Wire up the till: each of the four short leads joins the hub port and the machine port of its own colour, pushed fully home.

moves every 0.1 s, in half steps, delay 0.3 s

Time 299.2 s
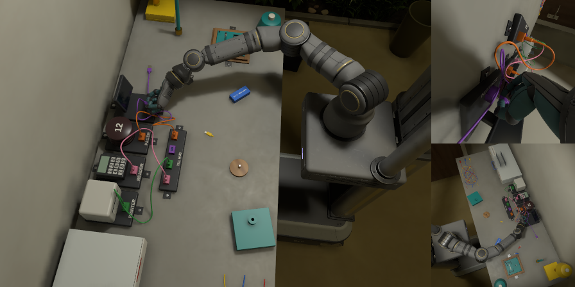C564 R451754407413549504498504400000t513529590i515547592m505538553e566709442

R500502498
hold
R500502498500500502500
R500502498500500500500t503511495i502489494
R502500500502498498500t503513493i502488492
R502500500500498494500t503515492i502486491
R502500500499498492500t504516491i502485490
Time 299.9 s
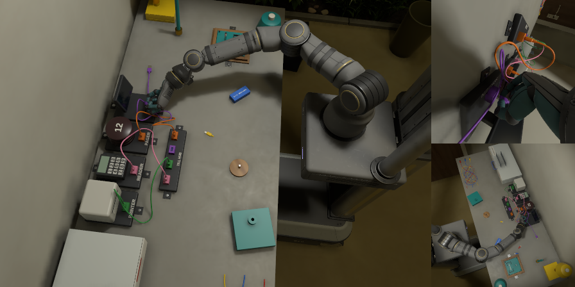C564 R451754407413549504497504400000t513529590i515547592m505538553e566710441

R502500502495500490500t505518490i502483488
R502500502493500489500t505517491i502484489
R502498502493500491500t505513494i503488493m500501499
Rt505512494
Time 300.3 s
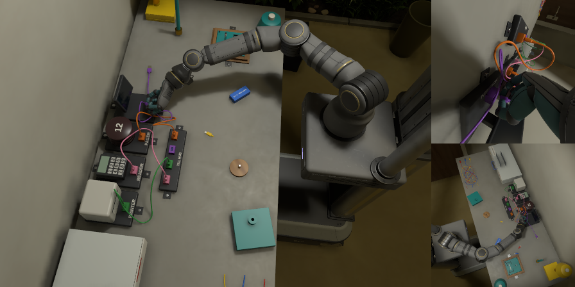C564 R451754407414550503498504400000t512530590i517547592m505538553e566709441

Rt505514492i503486491
R502500500t505516491i503485490
Rt506518489i504483488m500499501
Rt506519489i504482487
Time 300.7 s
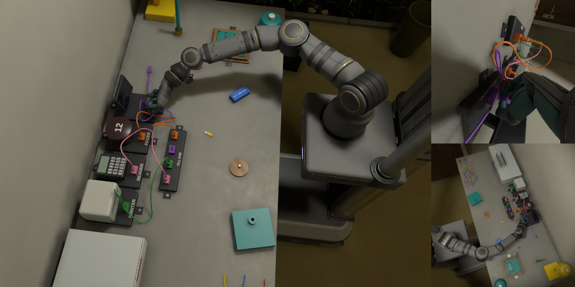C564 R451754407417555502499501400000t511530590i515547592m505538552e565708440

hold
hold
hold
R502500500494504502500
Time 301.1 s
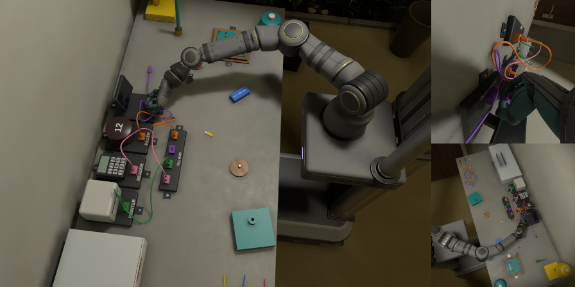C564 R451754407417555501499500400000t511530590i516547592m505538553e565708440

R502500500490508503500
R502500502484508503500
R502500504482506499500
R502502504482504497500
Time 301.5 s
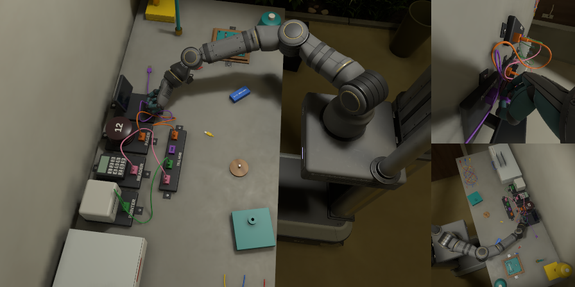C564 R451754407417555501498500400000t511530590i516547592m505537553e565708440

R504502504482502497500
hold
hold
R502502502
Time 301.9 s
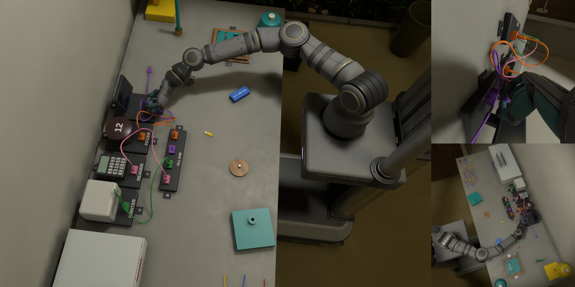C564 R452754407416555500495492401000t510530590i516547592m505537553e566711441

hold
hold
hold
hold
